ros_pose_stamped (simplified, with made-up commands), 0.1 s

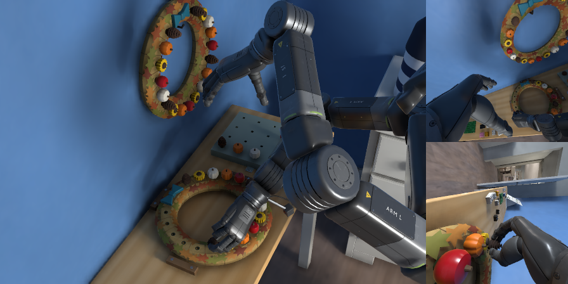R 546 74 74, 71 15 -69, -8 99 13, 19, tips 15 29 124, 24 61 125, 6 63 125, -10 43 56, -22 42 51. L 500 -12 481, 0 0 -100, -100 0 0, 96, tips 15 12 123, 21 -106 124, 4 -106 125, -13 -107 122, -28 -104 102. Base. Camera 315 853 1139, 21 -72 -66, -97 -23 -5
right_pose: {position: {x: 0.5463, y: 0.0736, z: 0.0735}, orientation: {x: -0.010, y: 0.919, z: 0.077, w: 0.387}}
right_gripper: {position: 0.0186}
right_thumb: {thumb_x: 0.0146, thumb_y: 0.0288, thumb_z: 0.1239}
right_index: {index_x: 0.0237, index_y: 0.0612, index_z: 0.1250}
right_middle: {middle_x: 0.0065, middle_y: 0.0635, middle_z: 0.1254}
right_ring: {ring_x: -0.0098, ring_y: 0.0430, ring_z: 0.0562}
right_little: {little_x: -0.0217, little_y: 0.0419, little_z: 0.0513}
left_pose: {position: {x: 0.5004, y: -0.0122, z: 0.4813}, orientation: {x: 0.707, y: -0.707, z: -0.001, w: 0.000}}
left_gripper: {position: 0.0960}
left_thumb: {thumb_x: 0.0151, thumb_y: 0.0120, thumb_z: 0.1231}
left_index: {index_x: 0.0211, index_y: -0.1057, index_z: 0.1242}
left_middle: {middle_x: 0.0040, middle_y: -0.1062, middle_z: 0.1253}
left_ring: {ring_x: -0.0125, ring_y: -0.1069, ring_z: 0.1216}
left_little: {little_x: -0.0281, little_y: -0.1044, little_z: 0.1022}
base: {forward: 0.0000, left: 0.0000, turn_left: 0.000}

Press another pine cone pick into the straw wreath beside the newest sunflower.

right_pose: {position: {x: 0.5463, y: 0.0738, z: 0.0694}, orientation: {x: -0.010, y: 0.919, z: 0.077, w: 0.387}}
right_gripper: {position: 0.0033}
right_thumb: {thumb_x: 0.0176, thumb_y: 0.0557, thumb_z: 0.1138}
right_index: {index_x: 0.0213, index_y: 0.0499, index_z: 0.1213}
right_middle: {middle_x: 0.0051, middle_y: 0.0489, middle_z: 0.1186}
right_ring: {ring_x: -0.0100, ring_y: 0.0424, ring_z: 0.0558}
right_little: {little_x: -0.0210, little_y: 0.0412, little_z: 0.0519}
left_pose: {position: {x: 0.5004, y: -0.0120, z: 0.4813}, orientation: {x: 0.707, y: -0.707, z: -0.001, w: 0.000}}
base: {forward: 0.0000, left: -0.0002, turn_left: 0.000}
